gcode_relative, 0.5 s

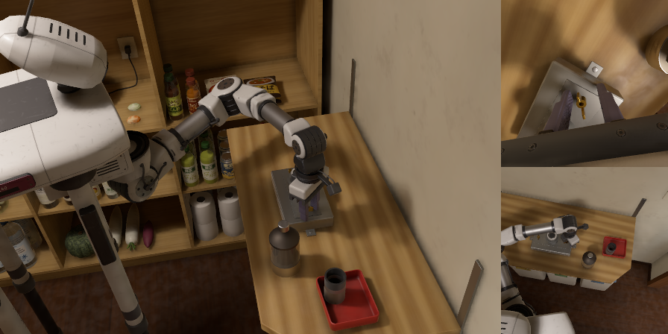R 620 -261 55, 0 0 -100, -90 -43 0, 38. Base. Camera 143 -1059 1007, 29 70 -65, 89 -44 -8

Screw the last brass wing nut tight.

G91 G1 X-27.1 Y-5.5 Z0.8
